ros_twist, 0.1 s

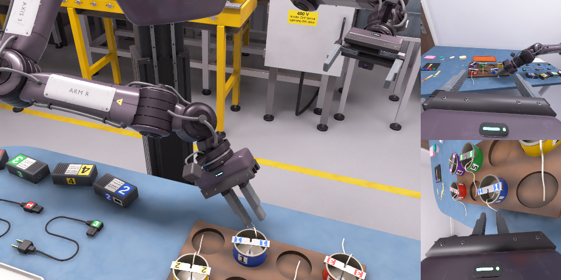R 548 -4 47, 57 33 -75, -41 -68 -61, 22. L 443 267 246, 57 -80 -20, -81 -59 4, 110. Camera 984 -258 597, -75 29 -60, 37 93 -1

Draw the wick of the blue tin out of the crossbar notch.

right_twist: {linear: {x: 0.003, y: 0.000, z: 0.006}, angular: {x: 0.00, y: 0.00, z: 0.00}}
right_gripper: {position: 0.022}
left_twist: {linear: {x: 0.000, y: 0.000, z: 0.000}, angular: {x: 0.00, y: 0.00, z: 0.00}}
left_gripper: {position: 0.110}
